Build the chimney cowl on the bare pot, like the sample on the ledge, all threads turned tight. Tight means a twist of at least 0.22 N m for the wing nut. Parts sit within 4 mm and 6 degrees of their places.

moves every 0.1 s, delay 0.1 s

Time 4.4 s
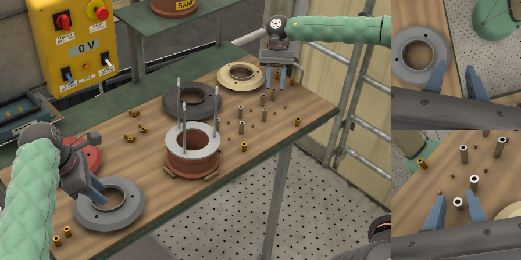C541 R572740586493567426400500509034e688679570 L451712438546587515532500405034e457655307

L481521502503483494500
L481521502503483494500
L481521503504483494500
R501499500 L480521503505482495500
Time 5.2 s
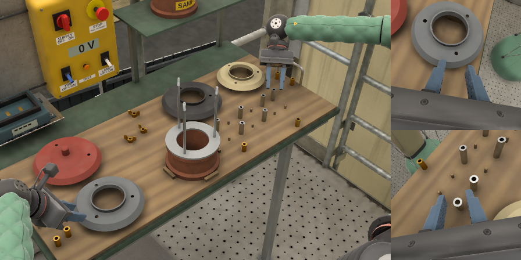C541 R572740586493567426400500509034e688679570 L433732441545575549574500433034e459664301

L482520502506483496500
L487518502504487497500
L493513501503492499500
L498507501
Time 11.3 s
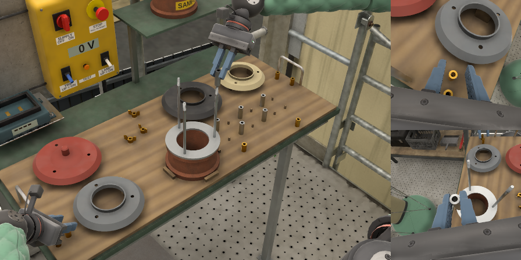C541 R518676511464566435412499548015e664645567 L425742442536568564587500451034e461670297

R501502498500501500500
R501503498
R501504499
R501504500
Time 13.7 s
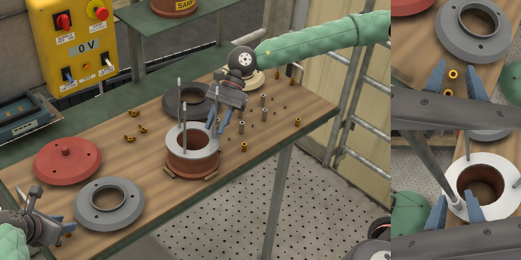C541 R518723511463566435413500549031e661666570 L425742441536568564587500451034e461670297

hold
hold
hold
R506496508
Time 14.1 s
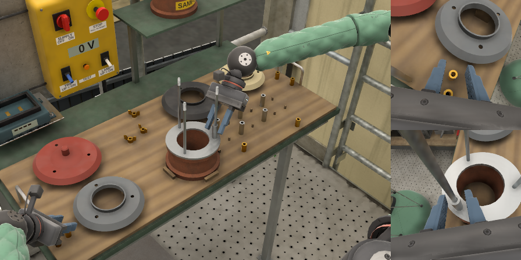C541 R518723511463566435413500549031e661666570 L425742441536568564587500451034e461670297

R511494517
R512494520
R510497521500502500503
R506504528500505500500
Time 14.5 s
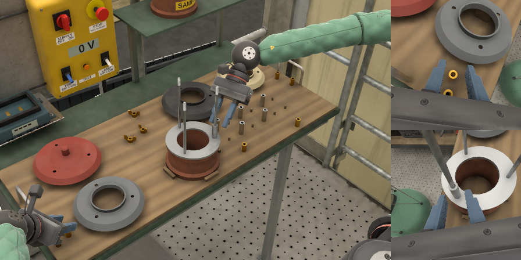C541 R521722517463566435413500549031e666667570 L426742441536568564587500451034e461670297

R504512536500507500500e508509501
R502519541500508500500e505510501 Le497497508
R500523541500509500500
R499527537500508500500
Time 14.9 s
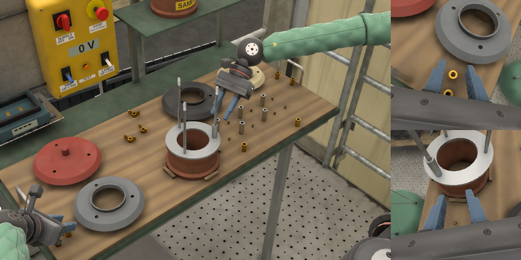C541 R522728533456566439419500558034e671669571 L426742441536568564587500451034e461668297

R498523530501507500500
R499521517501505500500
R500514508500503500500
R501506502
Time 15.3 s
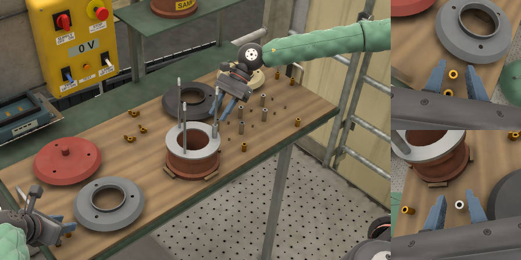C541 R521738544451567443424500565034e673675571 L425742441536568564587500451034e461670297

R501501500
hold
hold
R501506500501500500500
R501514500
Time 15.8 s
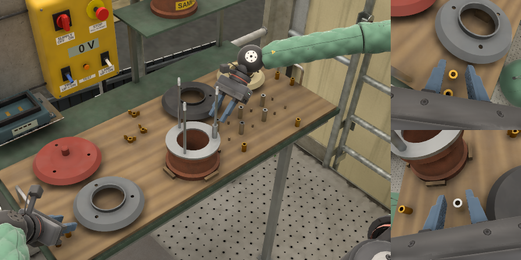C541 R521739544451567444425500566034e672676571 L425742441536568564587500451034e461670297

R501515500
R501510500e492505499
R501505500e493502500 Le496502506
Re493504500
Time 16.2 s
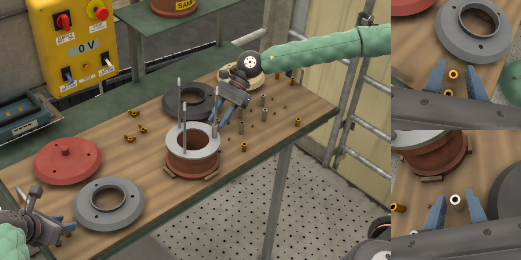C541 R521745544451567444424500566034e672678571 L425742441536568564587500451034e461669297

Le497504507
R501496500500501500466
hold
hold
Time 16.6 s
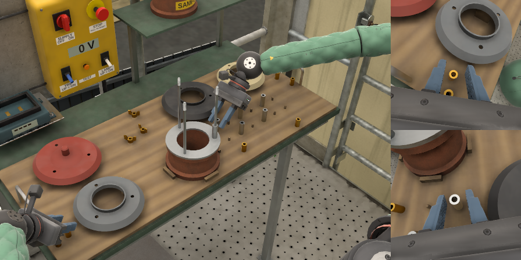C541 R521746544451567444425500566034e671677571 L425742442536568564587500451034e461669297

hold
hold
hold
R501487500
R501473499
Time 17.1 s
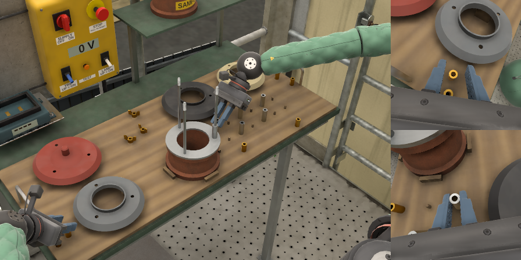C541 R521746544451567444425500566014e672678571 L425742441536568564587500451034e461670297

R498460496
R494452493
R489448490e486476499
R487449488
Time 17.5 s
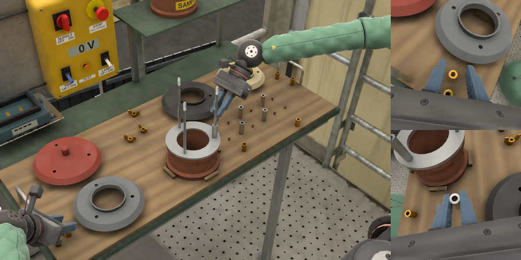C541 R520731543451567445425500566014e672671571 L425742441536568564587500451034e461670297

R485448487
R485448487
R485451487e477478496
R483450486e475476495
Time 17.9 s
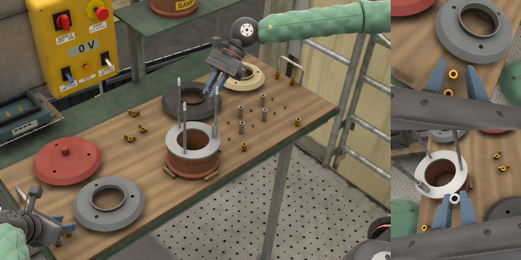C541 R513710537451567445425500566014e667660570 L425742441536568564587500451034e461670297

R481451484
R480453484
R477456481
R475459480e465481491
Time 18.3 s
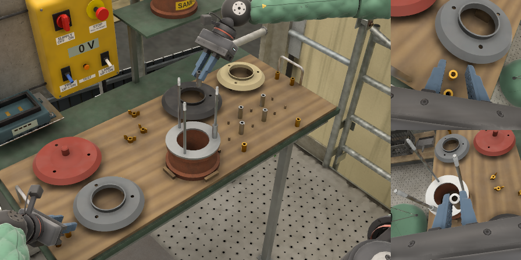C541 R505689531451567445425500566014e659649568 L425742441536568564587500451034e461670297

R475467479e466484491
R478478480e469491492
R487492487e477499495
R495500495
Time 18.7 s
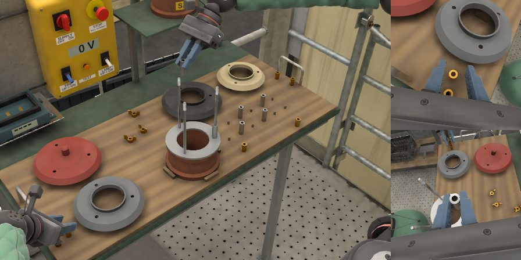C541 R494676522451567444425500566014e647641564 L425742441536568564587500451034e461669297

R500502499
hold
hold
hold
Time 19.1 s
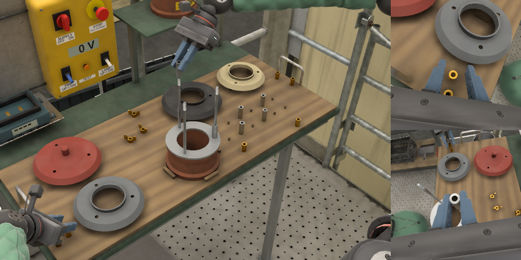C541 R492677521451567444425500566014e646641564 L426742442536568564587500451034e461669297

R502499499500499500500
R502501500
R502503500
R502504500
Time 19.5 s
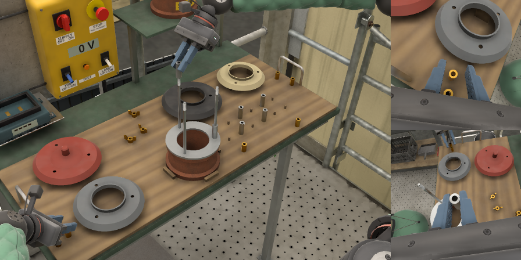C541 R492677521451567444425500566014e646642564 L425742441536568564587500451034e461669297

R502504500
R502503500
R501502500
hold
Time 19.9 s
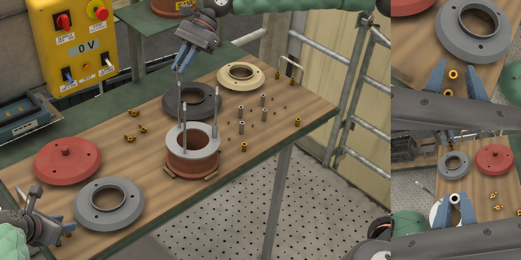C541 R492679521451567444425500566014e646643564 L425742441536568564587500451034e461669297

hold
hold
R502509499
R502520499
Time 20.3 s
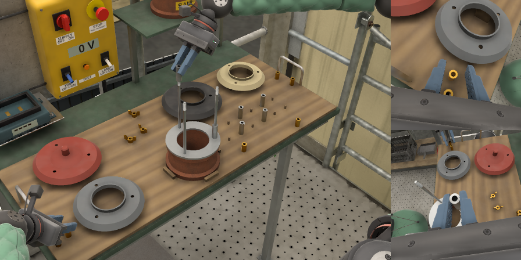C541 R492680521451567444425500566014e646643564 L425742441536568564587500451034e461669297

R502531500e492519502
R502536500e492520502
R501539500e491523502
R501540500e491525502
